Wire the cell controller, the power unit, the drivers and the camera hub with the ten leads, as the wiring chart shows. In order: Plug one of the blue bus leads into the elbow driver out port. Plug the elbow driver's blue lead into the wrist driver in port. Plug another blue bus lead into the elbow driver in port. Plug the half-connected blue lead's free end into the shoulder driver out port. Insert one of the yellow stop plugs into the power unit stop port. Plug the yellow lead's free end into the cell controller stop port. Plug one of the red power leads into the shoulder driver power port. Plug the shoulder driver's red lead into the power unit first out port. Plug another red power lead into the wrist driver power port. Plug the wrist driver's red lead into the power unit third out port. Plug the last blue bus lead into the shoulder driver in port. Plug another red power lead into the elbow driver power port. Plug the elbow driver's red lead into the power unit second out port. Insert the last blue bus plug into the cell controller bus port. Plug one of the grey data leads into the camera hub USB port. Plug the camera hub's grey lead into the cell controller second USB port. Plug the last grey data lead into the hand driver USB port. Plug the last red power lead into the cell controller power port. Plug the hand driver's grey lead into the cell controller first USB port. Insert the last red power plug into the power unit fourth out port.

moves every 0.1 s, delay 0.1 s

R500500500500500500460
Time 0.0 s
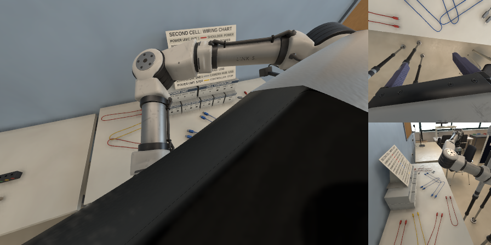C551 R562583314499600500580500560110e476544328 E463551

R495502501500500500460
R486505502501501501460
R471510504502502501460
R456515507503502502460
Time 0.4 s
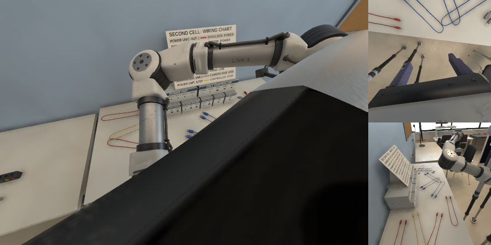C551 R558584314499600501580500560084e474545327 E463551

R443519509504502503463
R436521510505503504500e438506481
R433522510505504504500e433500471
R432523510505504504500e434505466
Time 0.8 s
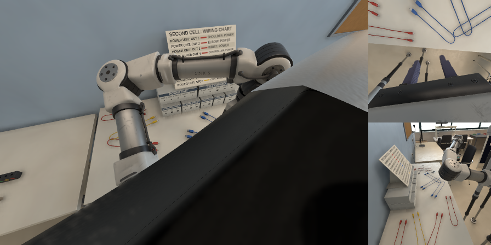C552 R534592318495600508583500556043e453549323 E463551

R431523510505503504500e435505458
R431523511505503504500e437506451
R431523511505503504500e440513447
R432523510506504503500
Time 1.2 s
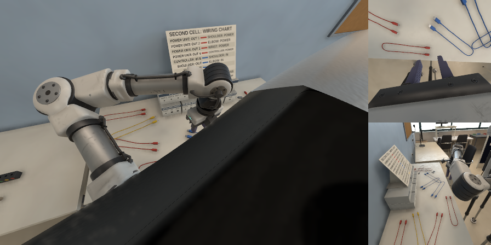C551 R502603322490598516586500552040e419553301 E463551

R432523510506504503500
R431523510505503504500
R431523510505503504500
R432523511506503503500e473528428
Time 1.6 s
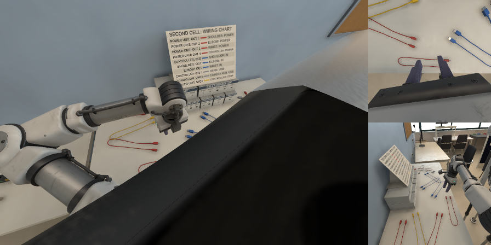C551 R478611325488597523588500548040e405563281 E463551

R440521509505503503500
R451517507504502503500
R468511506503501502500
R482506503
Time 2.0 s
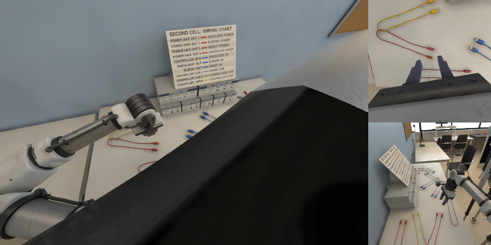C551 R455619328486594530590500544040e396574255 E463551

R493502502501500501500
hold
hold
R500500500
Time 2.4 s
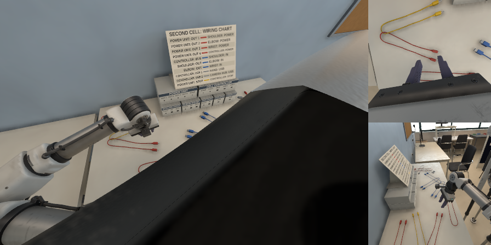C551 R452620329485594531590500544040e396575251 E463551

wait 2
R507502505500499500488
R516504511500497500500
R529508521500495500500
R540511529500492500500e515497567
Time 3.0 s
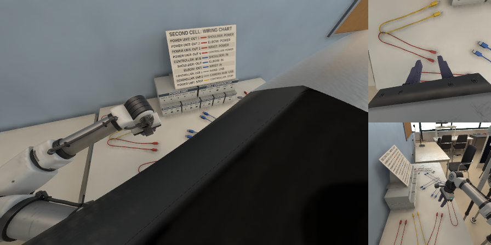C551 R457621332484594530589500547040e397575262 E463551

R549513536500490500500e525496579
R554514539500490500500e537499582
R556516540500490500500e545504578
R556515540500489500500e549506570
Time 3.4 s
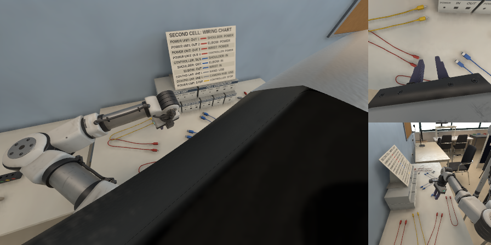C551 R477626347480594527581501558028e411575295 E463551

R556514540501489500500e553506562
R556515540501489500500e556507555
R556516540501489500500e559509547
R555515541501489499500e560510540
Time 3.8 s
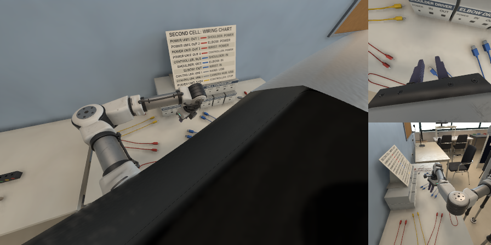C551 R500633364475594524571501571028e435578318 E463551

R554515540500490499500e563511534
R551516538500491500500e561509527
R542518531501492500500e553510519
R531520523501494500500e539511511
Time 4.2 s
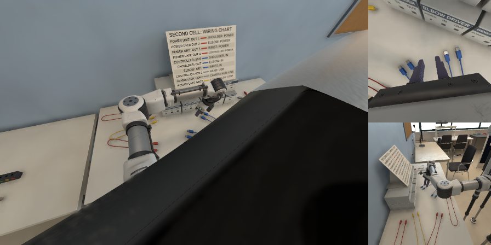C551 R519639379472594520561501579028e454581329 E463551

R518517514501497499500e522510505
R508515507501499499500e510508502
R501509503
R500505501
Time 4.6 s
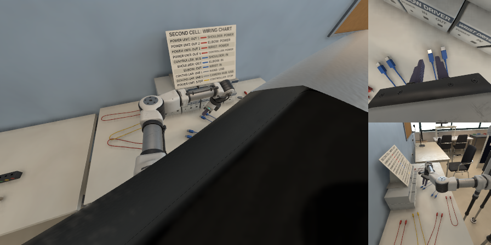C551 R528646385471594519556500583028e466585332 E463551

hold
hold
hold
R499506501
R498512501
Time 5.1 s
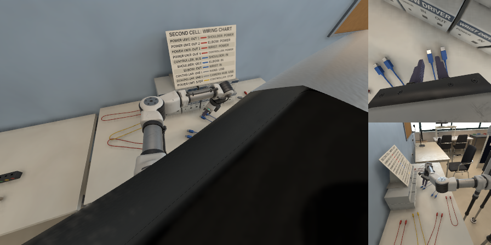C551 R528647385472594519556500583028e466585332 E463551

R498519501
R498521501500499500500
R499519501
R499515501e502505500
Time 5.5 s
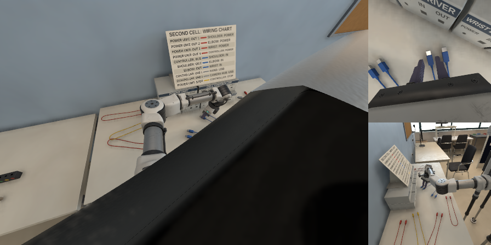C551 R528654386472594519556500583028e466589331 E463551

R500510500
R500505500
hold
R500501500499500500472
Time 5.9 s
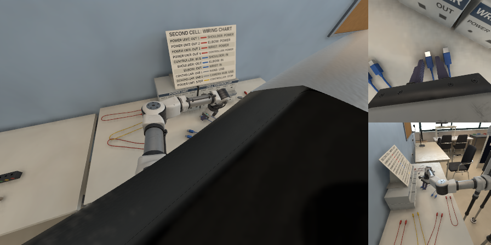C551 R527658386472594519555500583028e467591331 E463551

hold
R500501500500500500500
hold
hold
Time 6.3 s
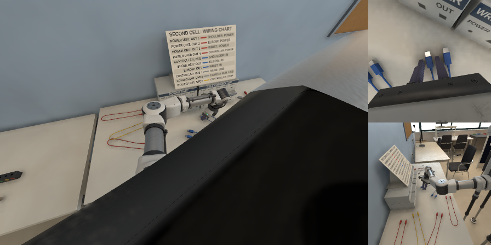C551 R528658386472594519555500583022e467591331 E463551

hold
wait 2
R500497500
R501491499500502500500
R502479498500508500500
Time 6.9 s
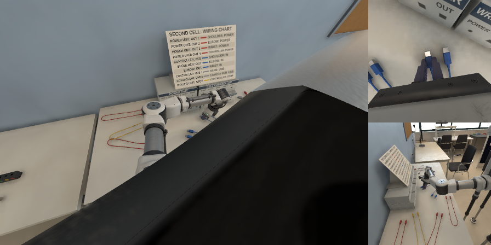C551 R527658386471594519555500583014e467591331 E463551

R503470496500515500500
R503469490500525501500e480478497
R500474486501532501500e472478494
R495485490501534501500e469487491
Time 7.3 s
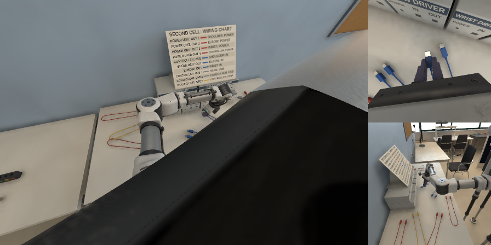C551 R529647384476594525572500570014e462585331 E463551

R489495500500530500500e471495490
R486505515500521500500e479499492
R486512525500513500500e490503496
R489514528500506500500
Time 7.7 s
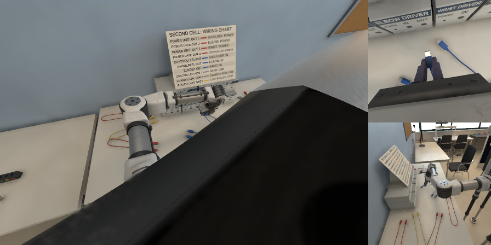C551 R524645385488593534594500533014e451582327 E463551

R491513524
R494509518
R496505512
R499502506
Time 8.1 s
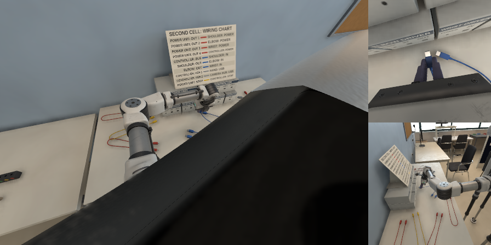C551 R521649394489593534595500530014e452584327 E463551

R500501503
R500500501
hold
hold
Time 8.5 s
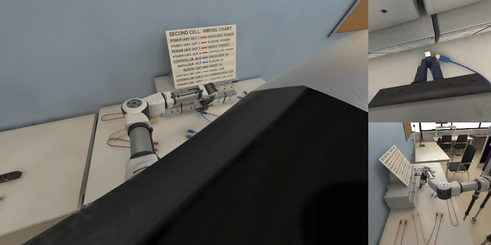C551 R521650395489593534595500530014e452584327 E463551

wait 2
R500501501
R499502503
R498503504
R497502505
R498502505
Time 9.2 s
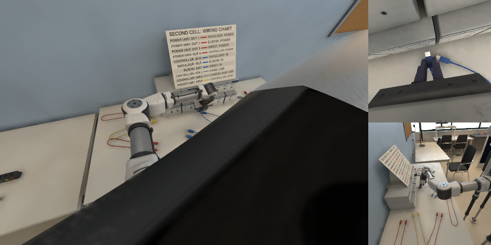C551 R520650396489593534595500530014e452585327 E463551

R498502505499501500500
R498502505
R498501505500500500500
R499500505
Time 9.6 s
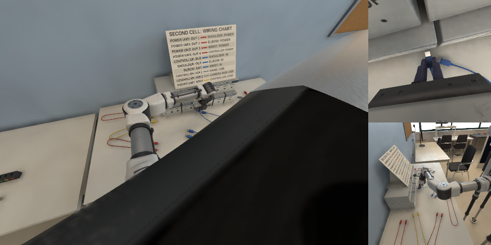C551 R519651398489594533596500529014e453585328 E463551

R499500506
R498500506
R498500506e502496501
R497500507
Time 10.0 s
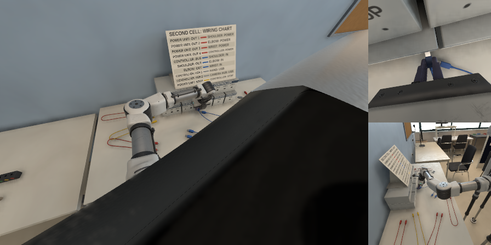C551 R519651400489594533596500530014e454586328 E463551

R497500508
R497500508
R497500510
R496500511
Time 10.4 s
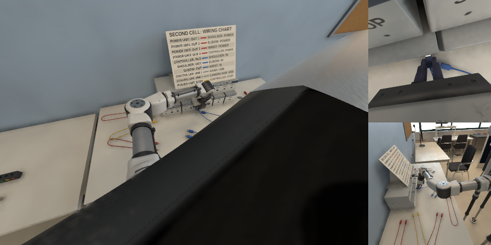C551 R518652402489594532596501530014e454585329 E463551

R497500510
R497500508
hold
hold
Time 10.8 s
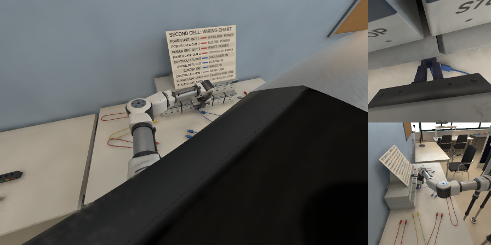C551 R518652403489594532596501530014e455585329 E463551

R498500504
R500500500
R500500499
hold
hold
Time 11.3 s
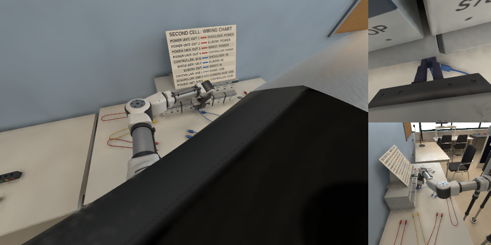C552 R518652402489594533596500530014e454585328 E463551

R500500499500500500511
hold
hold
hold
hold
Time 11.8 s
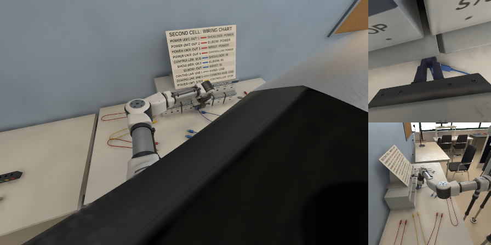C551 R518652402489594534596500529022e454585328 E463551

hold
R500499500
R501497497
R502494493
R503489487500497500500
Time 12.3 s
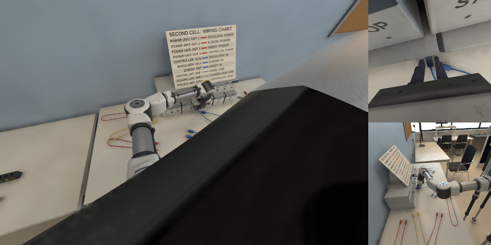C551 R518651402489594534596500529025e454585328 E463551

R505484482500493500505
R507482477500485500500e503489502
R509482475499476500500e510490504
R510484481499468500500e520494507
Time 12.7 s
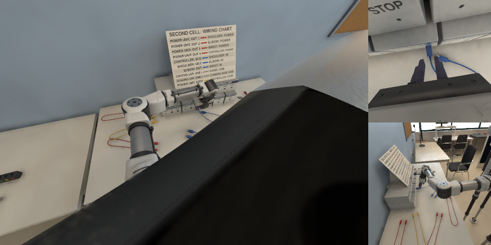C551 R520646395486594533592500540025e453582328 E463551

R511487490499463500500e528496509
R513494504500461500500e540502511
R514499515500463500500e545503510
R512507519500469500500
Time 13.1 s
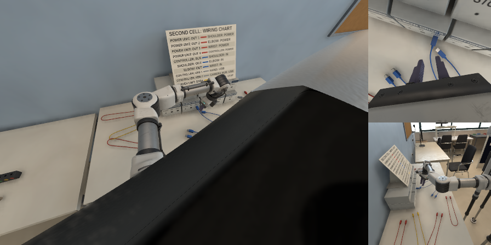C551 R525640391473594521562500579030e464581332 E463551

R509513517500477500500
R505513512500487500500
R503512506501494500500
R501509502
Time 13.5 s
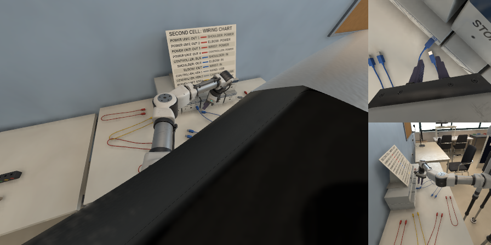C551 R529644398467594510530501595030e480584334 E463551

R500505501
hold
R500500500
hold
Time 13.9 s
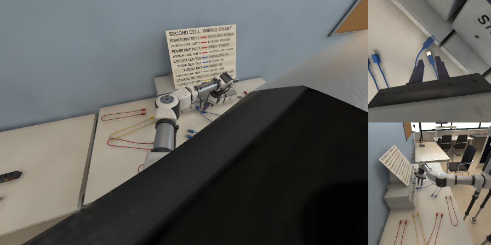C551 R529646398467594510529500596030e480585334 E463551

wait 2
R500506501
R500512501500501500500
R500518500499502500500
R500521500
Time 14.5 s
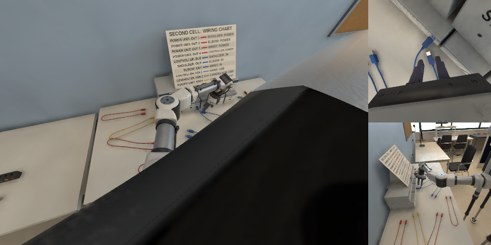C551 R529648398467594510530500595030e481586334 E463551

R501519500
R500515500e500504498
R500509500
R500505501
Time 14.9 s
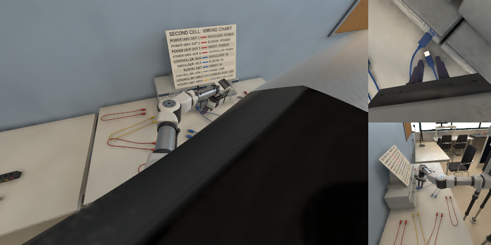C551 R529656398467594510531501595030e482590333 E463551

hold
hold
R500500500500501500470
hold
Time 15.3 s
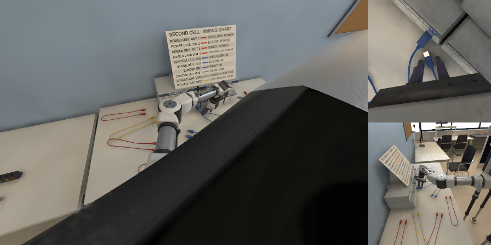C551 R529658398467594510531501595030e482591333 E463551

hold
hold
hold
hold
